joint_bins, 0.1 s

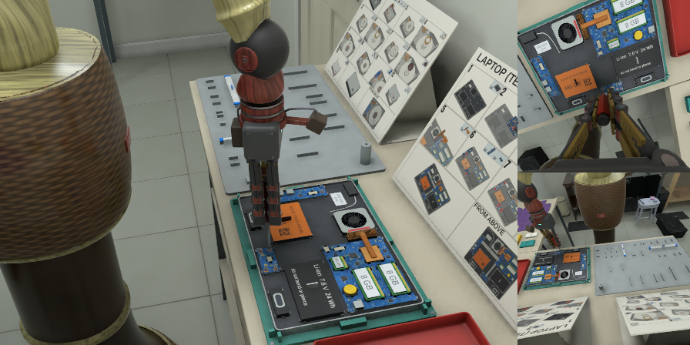R joints 32 21 43 94 1 21 159, 449 -261 958, 0 0 -100, -20 -98 0, 16. Torso joints 409. Camera 384 -1005 1539, 6 82 -56, 99 -10 -5

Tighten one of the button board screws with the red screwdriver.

128 128 128 128 129 129 95 0 128
